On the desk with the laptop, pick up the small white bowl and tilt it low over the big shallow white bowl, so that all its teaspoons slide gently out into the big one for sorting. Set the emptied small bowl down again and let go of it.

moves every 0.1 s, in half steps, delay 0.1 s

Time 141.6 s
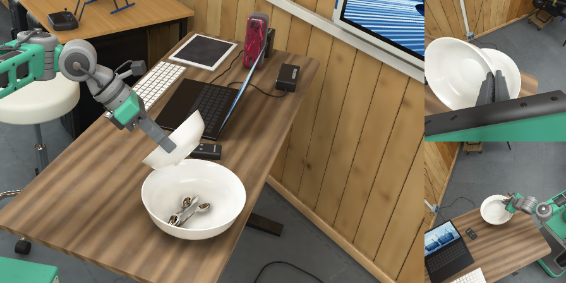C536 R488669470568573494516478404004e399606402

R427534521525520523500
R425534522526520525500
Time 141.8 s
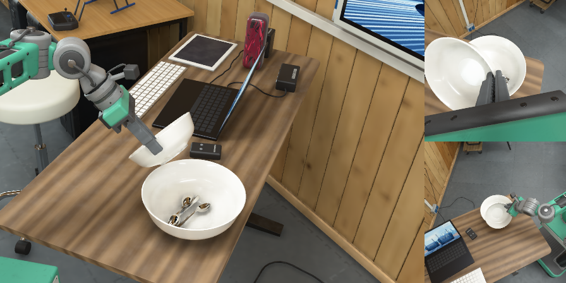C536 R480673472561579496510487401004e399606401

R426536524526518525500
R426538524528520524500
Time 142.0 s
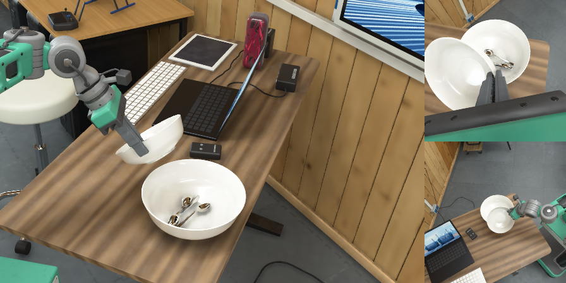C536 R472676475554584499504497400004e398606400

R424540525527520522500
R422542525526520525500
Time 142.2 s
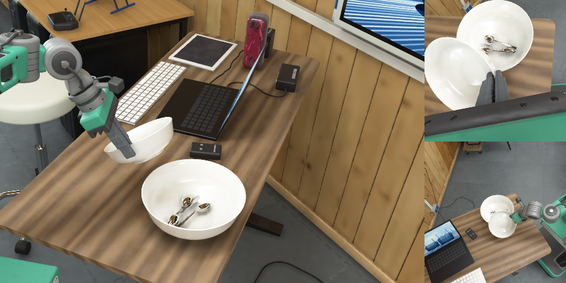C536 R465680477547588504496506400004e397606397

R425544527526518525500
R427546528528518524500
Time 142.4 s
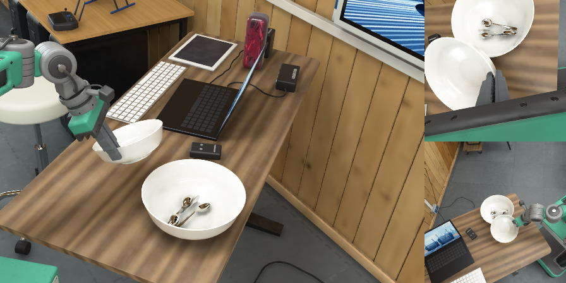C536 R456685480540591508487514402004e396607394

R427550528528520524500
R427556528528520524500
